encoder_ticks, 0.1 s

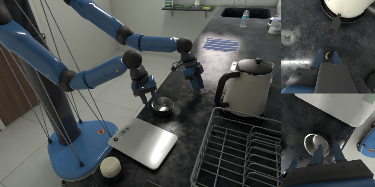R joints -16 34 83 4 -100 -101, 647 -35 51, 25 14 -96, -84 -46 -29, 34. L joints -2 53 42 4 -69 -8, 802 181 30, 41 -7 -91, -17 -99 0, 33. Torso joints 596. Camera 944 -620 571, -42 70 -58, 88 46 -8
1862,2429,2990,2088,911,898,34,2028,2646,2520,2088,1259,1953,33,596

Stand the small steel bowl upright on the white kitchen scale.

1861,2425,2957,2088,950,897,34,2028,2648,2485,2089,1293,1950,33,596
